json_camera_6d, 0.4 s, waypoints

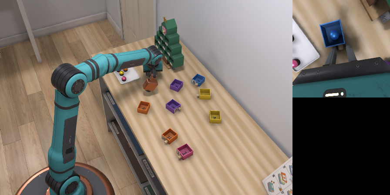R 38 -138 1958, 1 40 92, 100 -6 2, 30. Base. Camera 1322, -3 -70 -71
{"arm": {"position": [0.038, -0.138, 1.958], "rotation": [-0.064, -0.914, 0.401, 0.998, -0.061, 0.020], "gripper": 0.030}, "base": [0.000, 0.000, 0.000]}

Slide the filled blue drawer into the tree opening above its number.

{"arm": {"position": [0.038, -0.137, 1.959], "rotation": [-0.064, -0.917, 0.394, 0.998, -0.060, 0.021], "gripper": 0.000}, "base": [0.000, 0.000, 0.000]}
